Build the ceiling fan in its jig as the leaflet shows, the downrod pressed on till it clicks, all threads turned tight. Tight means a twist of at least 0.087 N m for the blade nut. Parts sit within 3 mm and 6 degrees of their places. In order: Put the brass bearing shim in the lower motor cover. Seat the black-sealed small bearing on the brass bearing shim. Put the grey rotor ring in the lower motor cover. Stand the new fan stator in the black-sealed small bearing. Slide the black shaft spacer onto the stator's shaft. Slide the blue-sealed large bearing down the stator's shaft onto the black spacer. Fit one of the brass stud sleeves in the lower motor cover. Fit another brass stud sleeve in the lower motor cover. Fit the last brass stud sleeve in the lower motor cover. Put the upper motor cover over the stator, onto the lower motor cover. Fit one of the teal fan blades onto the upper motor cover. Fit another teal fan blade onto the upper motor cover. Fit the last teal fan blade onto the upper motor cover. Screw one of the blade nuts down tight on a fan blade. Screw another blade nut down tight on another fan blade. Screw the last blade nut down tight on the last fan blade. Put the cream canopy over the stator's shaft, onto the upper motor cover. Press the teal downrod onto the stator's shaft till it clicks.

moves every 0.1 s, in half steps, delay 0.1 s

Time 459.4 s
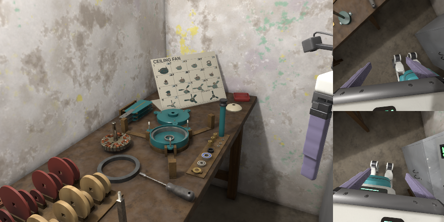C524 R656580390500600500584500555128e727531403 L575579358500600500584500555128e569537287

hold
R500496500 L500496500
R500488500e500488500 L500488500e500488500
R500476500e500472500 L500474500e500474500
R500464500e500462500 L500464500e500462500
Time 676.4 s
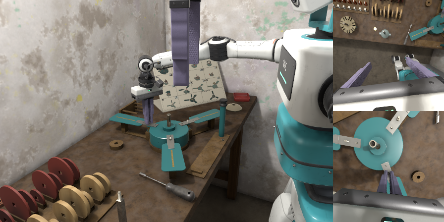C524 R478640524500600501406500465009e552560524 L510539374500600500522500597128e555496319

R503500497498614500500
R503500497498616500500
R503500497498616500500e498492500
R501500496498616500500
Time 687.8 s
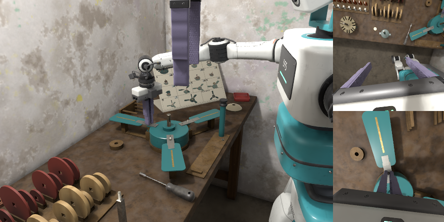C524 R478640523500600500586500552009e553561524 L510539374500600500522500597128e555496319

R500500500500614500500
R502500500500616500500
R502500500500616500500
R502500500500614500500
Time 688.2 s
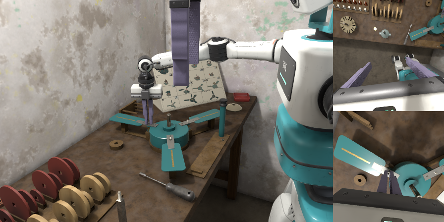C524 R478640523500600500594500467009e552560524 L510539374500600500522500598128e555497319

R502500500500614500500
R504500501500616500500
R504500501500616500500
R504500501500616500500
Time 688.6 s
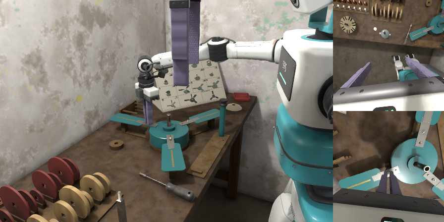C524 R478640524500600500534500406009e552560524 L510539374500600500522500597128e555497319

R504500499498616500500
R504500499498616500500
R504500499498616498500
R505500497498614498500
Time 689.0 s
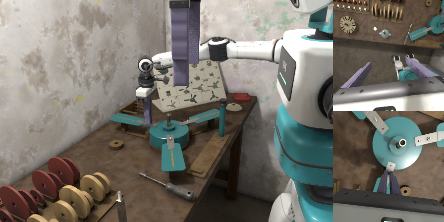C524 R478640524500600500448500415009e552560524 L510539374500600500522500597128e555497319

R505500497500614498500
R505500497500616498500
R503500497498616500500
R503500497498614500500
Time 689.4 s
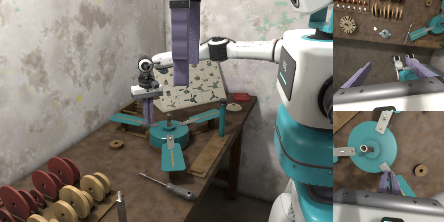C524 R478640524500600500401500487009e552560524 L510539374500600500522500597128e555497319

R503500497498616500500e496492499
R501500496500604500500
R501500496500582500500
R501500496498554500500
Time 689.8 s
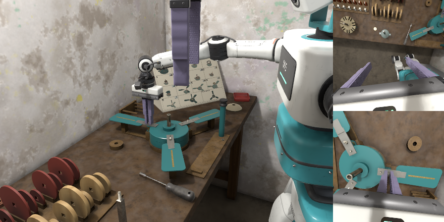C524 R478640524500600501419499559009e552559524 L510539374500600500522500597128e555496319

R501500496498524500500
hold
hold
R501500496500550500500
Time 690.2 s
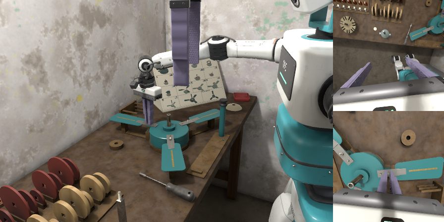C524 R478640524500600500426500567009e552559524 L510539374500600500522500597128e555496319

R501500496500590500500
R500500498498566500500
hold
hold
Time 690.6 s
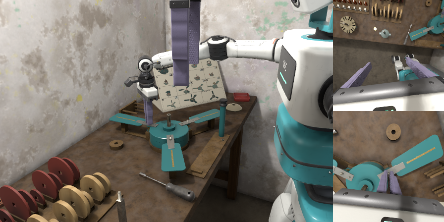C524 R478640524500600500461500592009e552559524 L510539374500600500522500598128e555496319

R500500498500502500500
hold
hold
R500500498500500500510
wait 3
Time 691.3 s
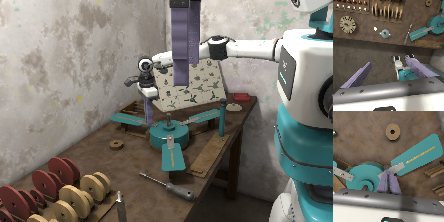C524 R478640524500600500462500592011e552559524 L510539374500600500522500597128e555496319

hold
hold
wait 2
R502488500
R504472499500496500500
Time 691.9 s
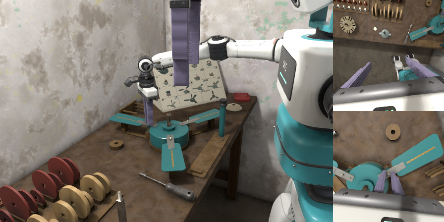C524 R478640523500600500462500592019e552558524 L510539374500600500522500597128e555496319

R513456497500478502500
R528446494500456502500
R543446493498434502500
R554450489496418501500
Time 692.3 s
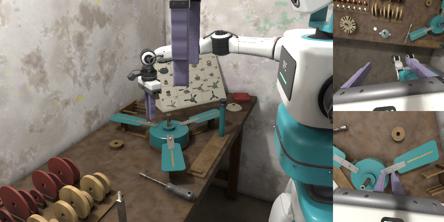C524 R483630522499600500440500580019e559553532 L510539374500600500522500597128e555496319

R558454486496412501500
R560456487496410501500
R562456487496408501500
R560454487494408499500
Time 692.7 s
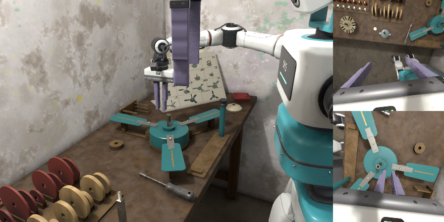C524 R496619520498600496403499524019e571549542 L510539374500600500522500598128e555496319

R560456487495410497500
R560456487495410497500e537482518
R562456487495408497500
R564458488497408497500
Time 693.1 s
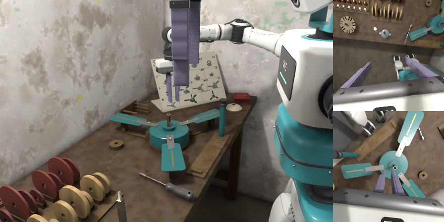C524 R510609517503600493410500456019e579546546 L510539374500600500522500597128e555496319

R564476490497408495500
R561498491497408493500
R559526491497410493500
R561550491497410493500
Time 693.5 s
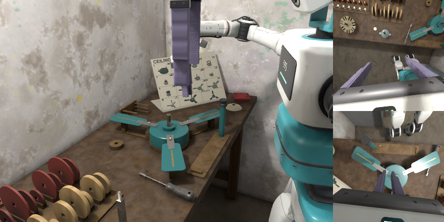C524 R524606514511599496461500408019e585547549 L510539374500600500522500597128e555496319

R561560491499408494500e526518512
R561562491499408496500e526512510
R559562493501410494500
R559564493501410494500
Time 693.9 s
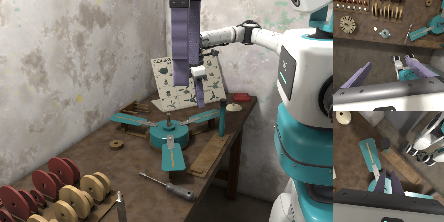C524 R538619512514599505530500405019e591551551 L510539374500600500522500597128e555496319

R557564492501408496500
R557562494503408497500
R557562492503410497500
R555562492503412497500
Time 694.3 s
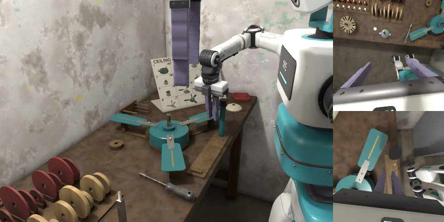C524 R550633511510598517585500448019e597556553 L510539374500600500522500597128e555496319

R546562494504422499500
R535560498502438498500e520512502
R522548501500462498500
R510532502500484500500
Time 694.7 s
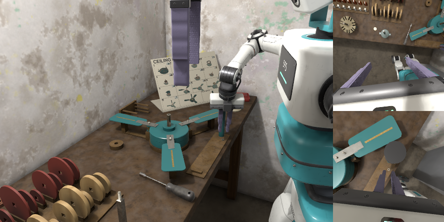C524 R560647510501598522600500500019e602559553 L510539374500600500522500597128e555496319

R504516501500494500500
hold
hold
hold
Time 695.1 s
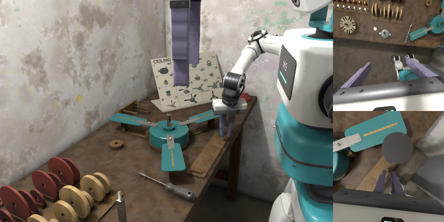C524 R561650510499598522600500504019e602560553 L510539374500600500522500597128e555496319

hold
R498500502
hold
R498498500
hold
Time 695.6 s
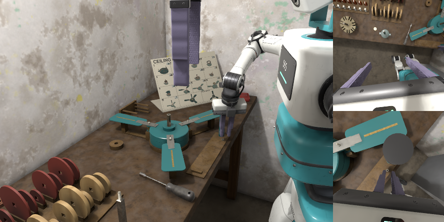C524 R560650510499598522600500504019e602560553 L510539374500600500522500597128e555496319

hold
hold
R499506504
R496514509
R493524513500502500500
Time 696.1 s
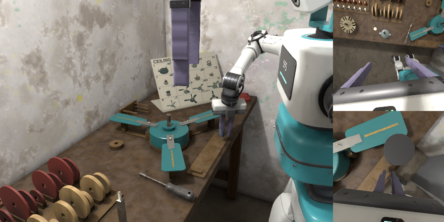C524 R560651511499598522600500504019e602560553 L510539374500600500522500597128e555496319

R493532513
R496528509
R499520506
hold
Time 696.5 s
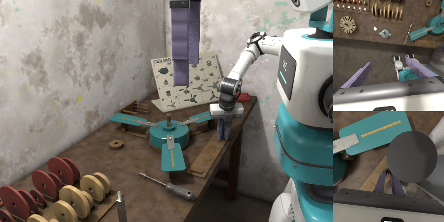C524 R559657513500598522600500503019e601562553 L510539374500600500522500597128e555496319

hold
R500502500500500500480
hold
hold
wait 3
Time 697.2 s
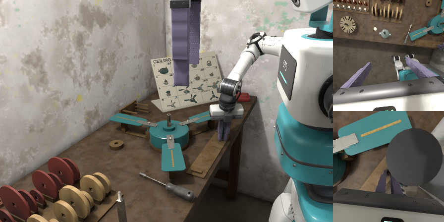C524 R559657513500598522600500503009e601562553 L510539374500600500522500597128e555496319

hold
hold
R502490498
R501474494
R496450491500496500500
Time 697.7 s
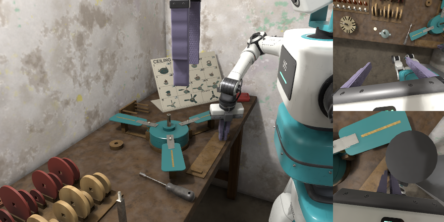C524 R559654512499598522600500503009e602561553 L510539374500600500522500597128e555496319

R490434492500488500500
R473436500500468500500
R452446512500446500500
R436458523500428500500
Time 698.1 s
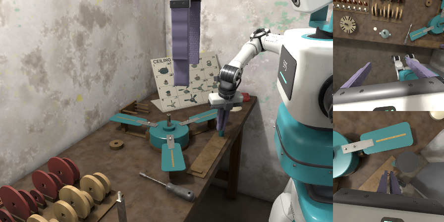C524 R553641513494598521596500528009e605557554 L510539374500600500522500598128e555496319

R426466529500416500500
R424470530502410500500
R424468530502410500500e510484500 Le500500502
R424468528500410500500e502484500
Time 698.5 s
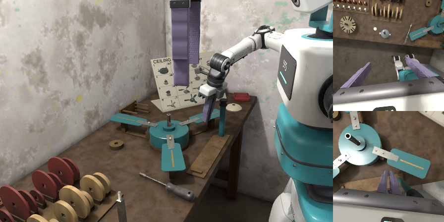C524 R536633519483598513558500581009e607554554 L510539374500600500522500597128e555496319

R426472527500412502500e496492499
R438486523502422502500e486494497
R451498520502438502500
R471508512502462500500
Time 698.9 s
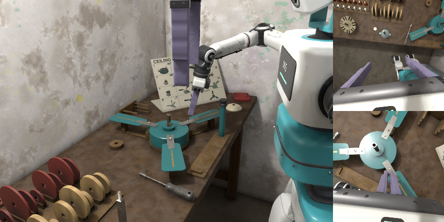C524 R522630524478598500504501600009e605552554 L510539374500600500522500598128e555497319

R489514506502484500500
R498512502
R500504500500498500500
hold
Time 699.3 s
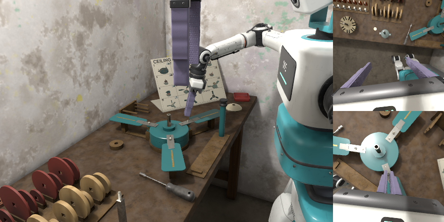C524 R520632525478598499496500600009e603553554 L510539374500600500522500597128e555497319

hold
R500506500
R500512500
R502524502
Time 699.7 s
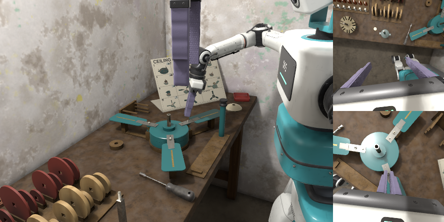C524 R520633525478598499496500600009e603553554 L510539374500600500522500597128e555497319

R502532502
R500528500
R500518500
R500510500
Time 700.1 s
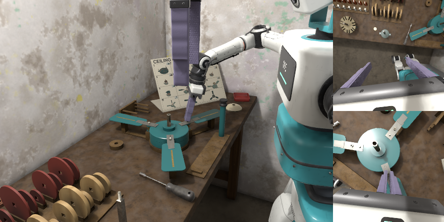C524 R521639525478598499496500600009e602555554 L510539374500600500522500597128e555497319

hold
hold
hold
R502504502500546500500
R502504502500590500500
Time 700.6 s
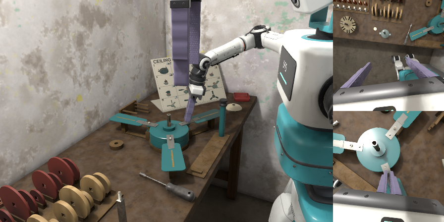C524 R520639526478598502510500599009e602555554 L510539374500600500522500597128e555497319

R503504503498608500500
R503504503498614500500e453496492
R505504503498616500500
R505504503498616500500
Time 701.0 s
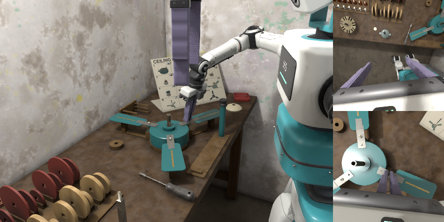C524 R521639526487598518582500558009e592554551 L510539374500600500522500597128e555496319

R506504501500616500500
R506504499500616500500e454502484
R506504499500616500500
R507504497500618500500
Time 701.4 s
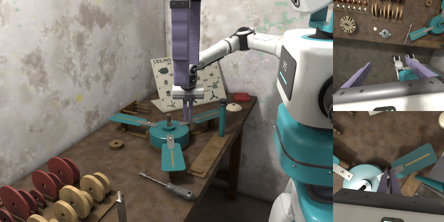C524 R522639526506598521596500473009e581555547 L510539374500600500522500598128e555496319

R507504497500618500500
R505504495500616500500
R505504495500616500500e495504497
R503504495500616502500
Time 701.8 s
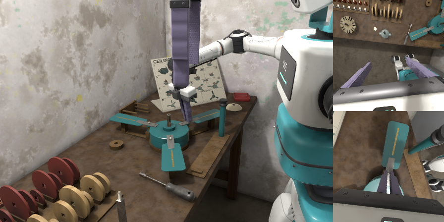C524 R522639526520598509539500408009e577557545 L510539374500600500522500597128e555496319

R503504495500616500500
R501504494500616500500
R501504494500616500500
R499504494500616500500e535496516
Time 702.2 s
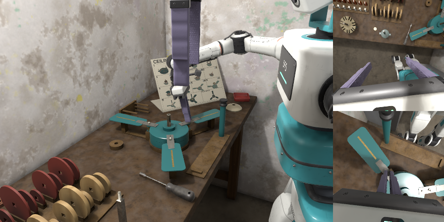C524 R522639525519598490454500411009e581559547 L510539374500600500522500597128e555496319

R499504494500616500500
R497504495498616500500
R497504495498616500500
R497504497498616500500
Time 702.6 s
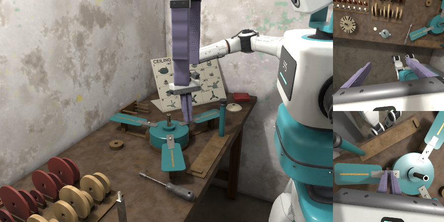C524 R522639524504598479402499480009e591558551 L510539374500600500522500597128e555496319

R496504499498616500500
R496504499498614500500
R498504500498588500500
R498504500498554500500
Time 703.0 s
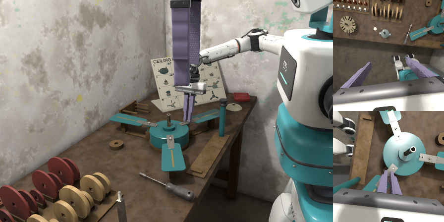C524 R521639525487598483417499556009e601558553 L510539374500600500522500598128e555496319

R498504500498526498500
hold
R500504498500502500500
Re502494500
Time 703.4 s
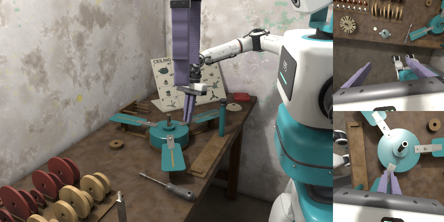C524 R521639525486598484425500566009e602558553 L510539374500600500522500597128e555496319

hold
hold
R500500500
hold
hold
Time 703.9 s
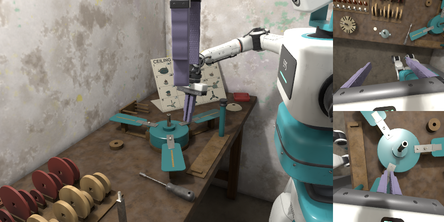C524 R521639525486598484425500566009e602557553 L510539374500600500522500598128e555496319

hold
R500500500500500500510
R500500500500500500507
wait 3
R500502500502470498500
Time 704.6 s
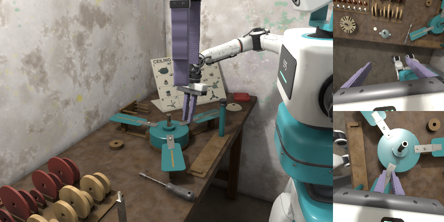C524 R521639525486598484425500566016e602557553 L510539374500600500522500597128e555496319

R502502498507426495500
R504502499511398494500
R504500501515388497500
R503500503516384501500e461496489
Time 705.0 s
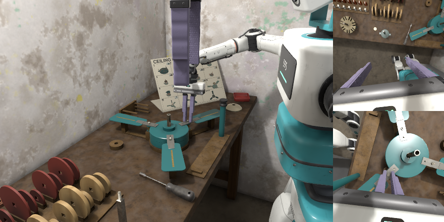C524 R521640525498599485401500513016e593558552 L510539374500600500522500598128e555496319

R502500502514384503500
R500500502513384507500
R500500502512384511500
R500498502508386510500e507494504
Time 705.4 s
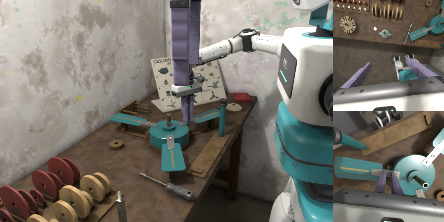C524 R522639525502600497428500430016e590557551 L510539374500600500522500598128e555496319

R500500502503386505500
R500500500500386500500
R500500500500384500500
R500500500500384500500e500494500
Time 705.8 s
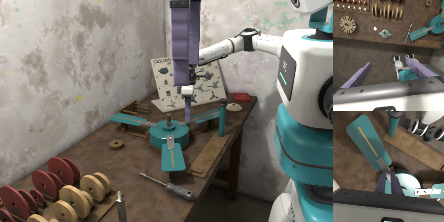C524 R522639525500600500508500400016e591557551 L510539374500600500522500598128e555496319

R500500500500386500500
R498500500500384500500
R500500500500384500500
R500500500500384500500
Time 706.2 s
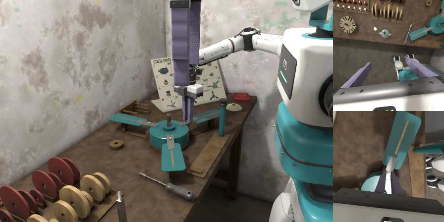C524 R521639525500600500583500444016e591557551 L510539374500600500522500597128e555496319

R500500500500384500500e496496499
R500500500502386500500
R500500500502386500500
R500500500500384500500
